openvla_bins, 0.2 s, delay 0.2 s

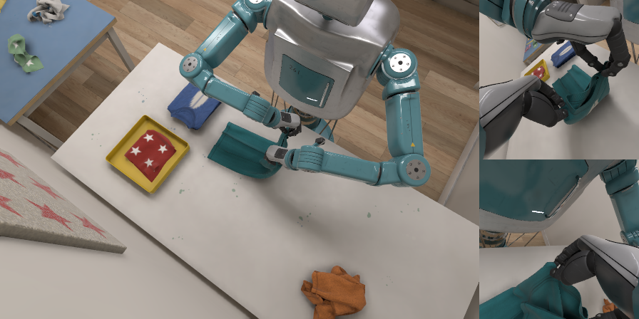R 173 -101 1121, 9 38 92, 99 -8 -6, 0, tips 17 42 123, 21 57 125, 4 55 125. L 134 8 1082, 10 33 94, 88 41 -24, 0, tips 17 -41 123, 21 -56 125, 4 -56 124. Base. Camera 1196, -5 -34 -94

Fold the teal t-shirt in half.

126 123 128 128 128 123 0 128 128 128 128 128 128 128 128 128 129 123 128 127 128 124 0 128 128 128 128 128 128 128 128 128 128 128 128
